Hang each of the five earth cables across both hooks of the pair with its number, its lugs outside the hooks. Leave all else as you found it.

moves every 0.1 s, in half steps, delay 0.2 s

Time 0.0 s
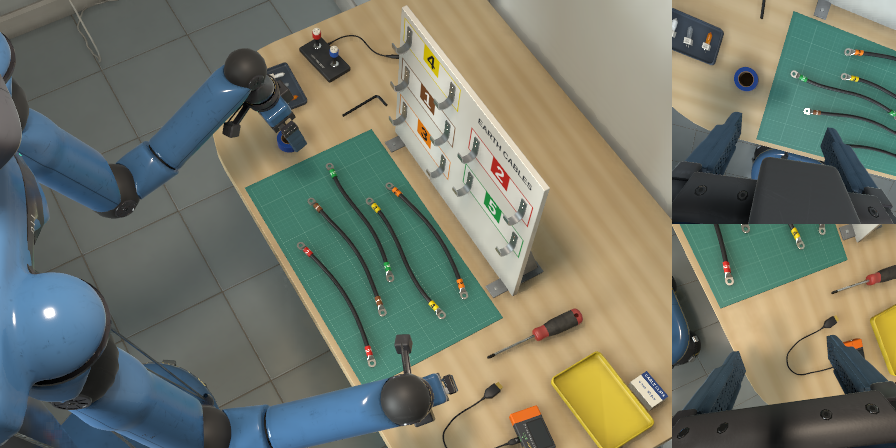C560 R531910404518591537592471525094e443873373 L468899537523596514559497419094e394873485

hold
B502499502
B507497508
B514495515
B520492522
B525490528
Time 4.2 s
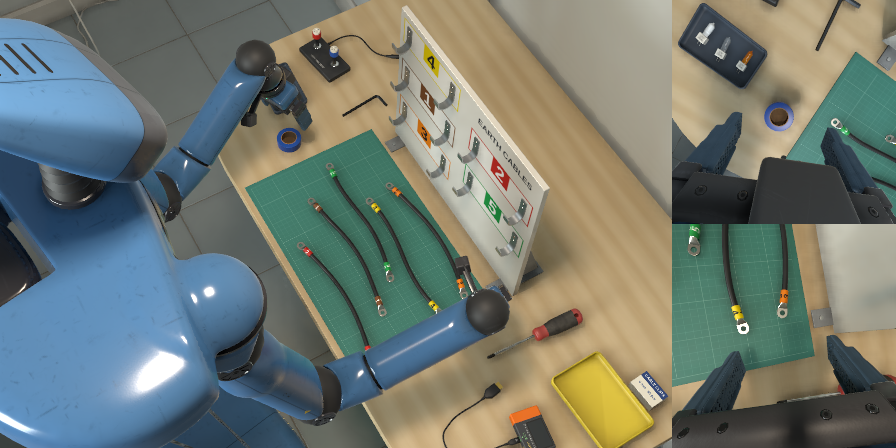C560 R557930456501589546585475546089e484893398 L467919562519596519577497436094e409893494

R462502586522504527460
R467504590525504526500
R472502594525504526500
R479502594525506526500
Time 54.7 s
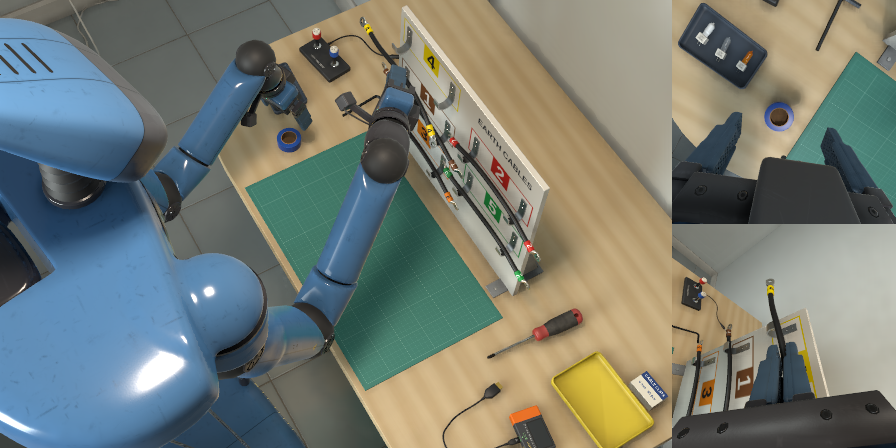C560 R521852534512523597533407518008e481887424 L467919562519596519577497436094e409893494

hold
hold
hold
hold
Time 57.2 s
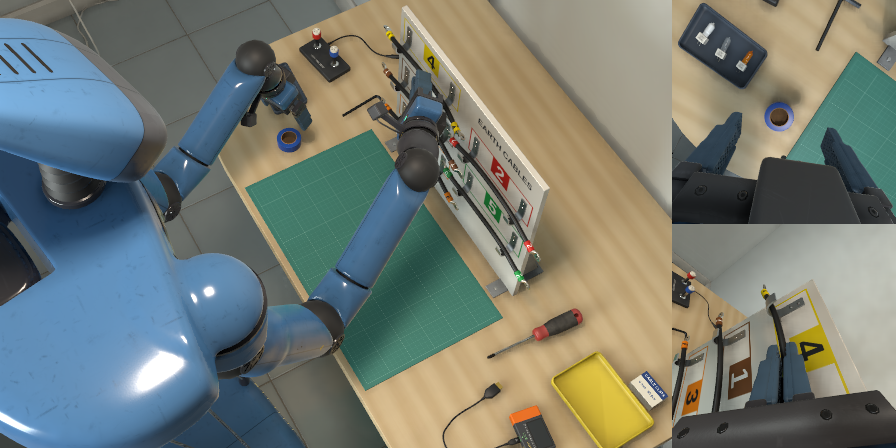C560 R533863541508516598536407512008e485885424 L467919562519596519577497436094e409893494

hold
hold
R495498496
R484496490
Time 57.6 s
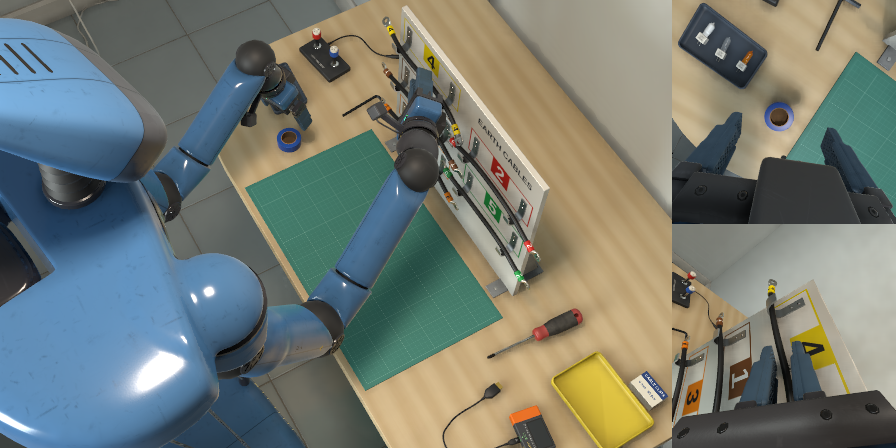C560 R533863541508516598536407512020e485885424 L467919562519596519577497436094e409893494

R467492480499500502500
R445488463497500508500
R434486448495500515540
R437486443491500524500
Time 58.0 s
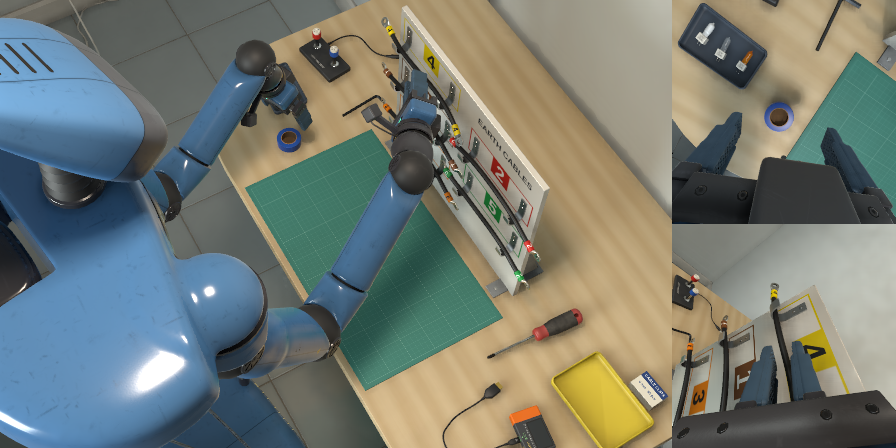C560 R529862538508516598536408513020e483887422 L467920563519596519577497436094e409893494

R448488443488500532500
R457490448488498532500
R466492458490498528500
R477494470493500519500
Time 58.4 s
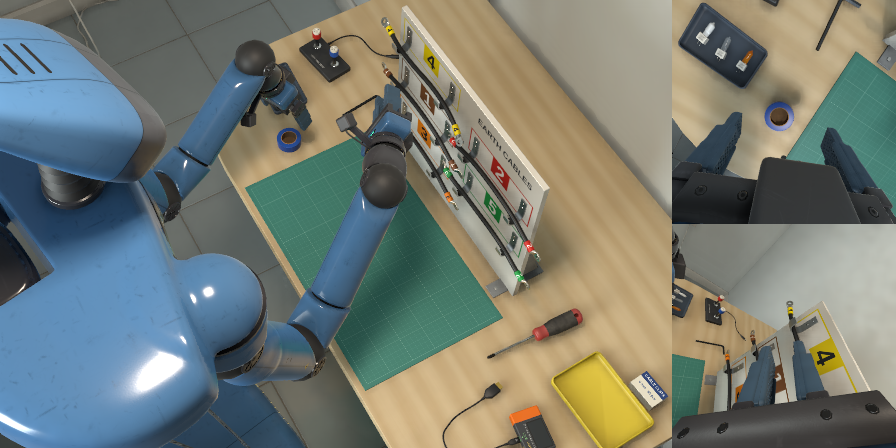C560 R516859526504523597552416518031e477891415 L467919562519596519577497436094e409893494

R487496483496500511500
hold
hold
hold
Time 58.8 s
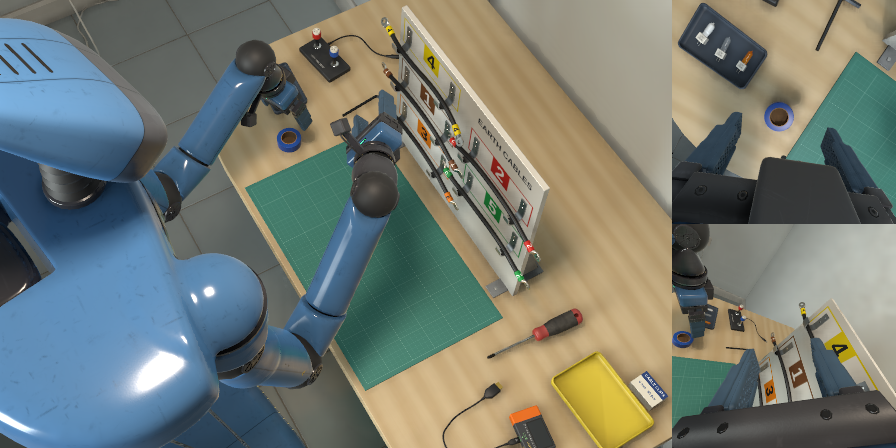C560 R510858519500529596564426522060e475892413 L467919562519596519577497436094e409893494

hold
hold
hold
hold
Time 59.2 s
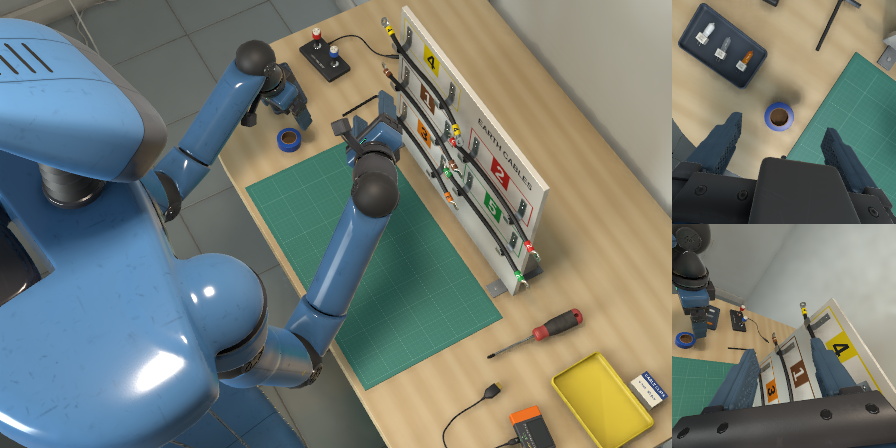C560 R510858519500529596564427522060e476892413 L467919562519596519577497436094e409893494

hold
hold
hold
hold
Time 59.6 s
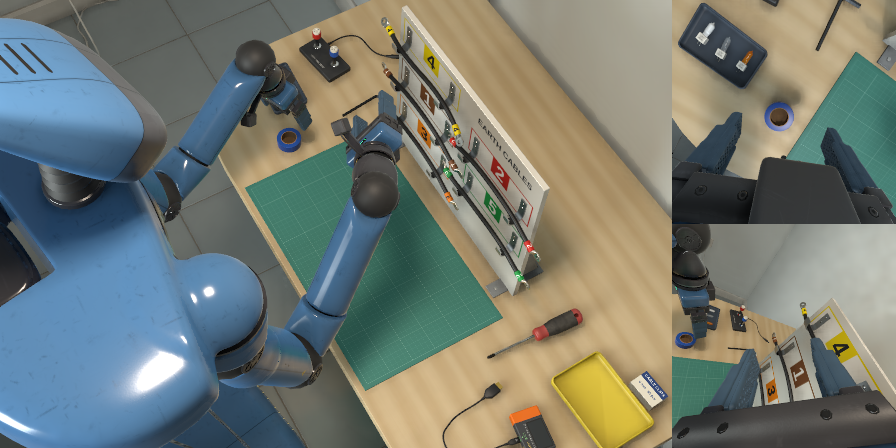C560 R510858519500529596564426522060e476892413 L467919562519596519577497436094e409893494

hold
hold
hold
hold
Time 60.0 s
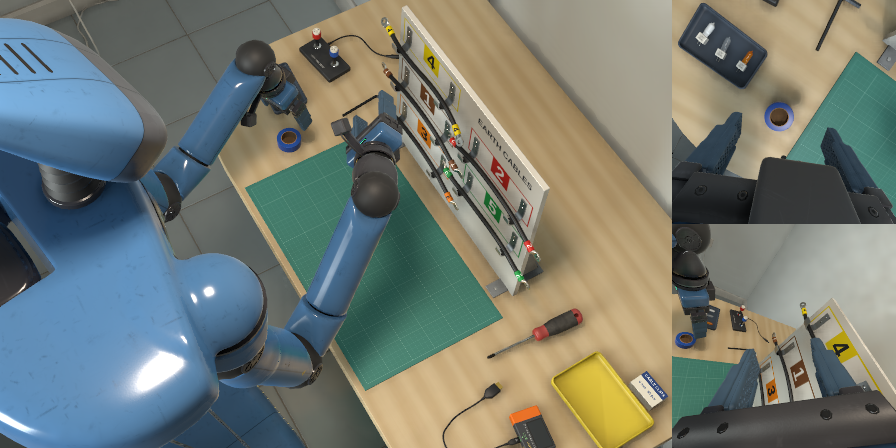C560 R510858519500529596564426522060e476892413 L467919562519596519577497436094e409893494

done
